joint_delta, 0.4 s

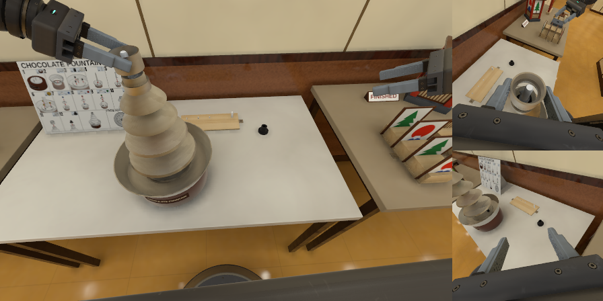R joints 135 87 -111 115 -55 25 -93, 491 -410 390, 55 61 -57, 74 -67 0, 73. L joints 104 52 -71 108 -57 29 -89, 524 158 459, 17 -80 -57, -98 -21 0, 57. Torso joints 671. Base. Camera 125 -7 640, 62 -6 -78, -9 -100 0

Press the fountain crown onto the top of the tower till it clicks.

L490503500511507490502490 B500500500
